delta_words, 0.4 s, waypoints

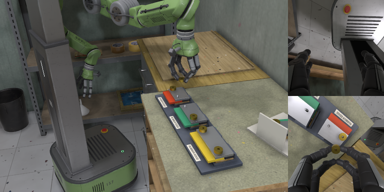R 123 513 1014, 0 100 2, -79 -1 62, 17, tips 18 -17 146, 18 17 146, -18 6 143, -18 -7 143. L -427 913 1657, -36 91 -22, 53 0 -85, 126, tips 18 74 147, 18 -74 147, -18 -74 147, -18 74 147. Base. Camera 1465, -3 50 86, 100 5 0

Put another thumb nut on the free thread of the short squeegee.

R left 11 down 3 near 51 tipnear 1 cw 3 close 15t500510496i500486495m500497499r500504499 L right 0 B500500500
